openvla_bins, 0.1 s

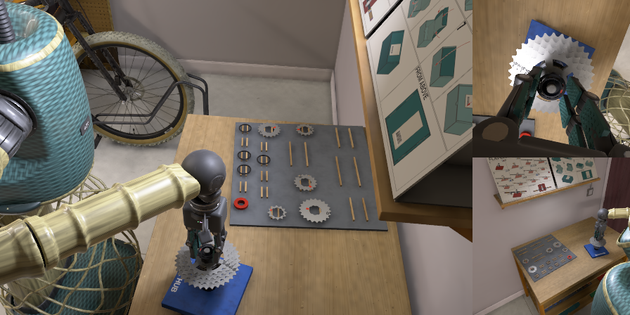R -64 198 1090, -1 74 67, -97 -17 17, 38. Camera 1044, 1 -74 -67

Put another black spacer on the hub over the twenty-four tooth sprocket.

128 130 130 128 128 128 65
